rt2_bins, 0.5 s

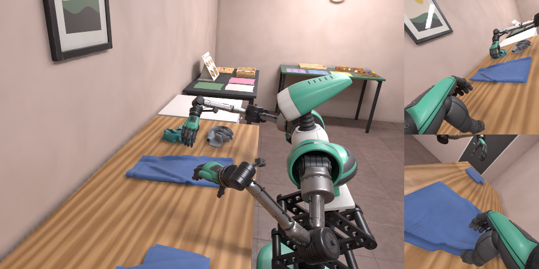R 636 -133 901, 7 11 -99, -1 99 11, 56, tips 15 11 124, 21 82 126, 4 82 125, -12 83 121, -28 85 109. L 446 380 992, 20 -38 -90, -73 56 -40, 75, tips 15 -2 124, 21 -92 125, 4 -92 125, -13 -92 122, -28 -94 108. Base. Camera 318 1240 1540, 18 -90 -39, -98 -20 3

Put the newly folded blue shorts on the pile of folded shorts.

0 128 128 128 128 128 128 108 128 128 128 128 128 128 128 128 128 128 128 128 128 128 128 156 85 161 110 76 70 55 128 128 128 128 128 128 128 128 128 128 128 128 128 128 128 128 128 128
